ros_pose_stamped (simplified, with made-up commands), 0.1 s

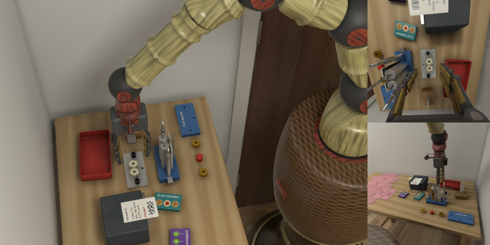R 582 -187 88, 0 0 -100, 99 -14 0, 63. Camera 749 713 1359, -21 -59 -78, -95 32 0
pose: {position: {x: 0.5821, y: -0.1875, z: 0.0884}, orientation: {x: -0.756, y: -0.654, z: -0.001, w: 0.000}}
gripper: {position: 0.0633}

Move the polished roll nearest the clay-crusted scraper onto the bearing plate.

pose: {position: {x: 0.5716, y: -0.1829, z: 0.1367}, orientation: {x: -0.763, y: -0.646, z: 0.001, w: 0.005}}
gripper: {position: 0.0269}
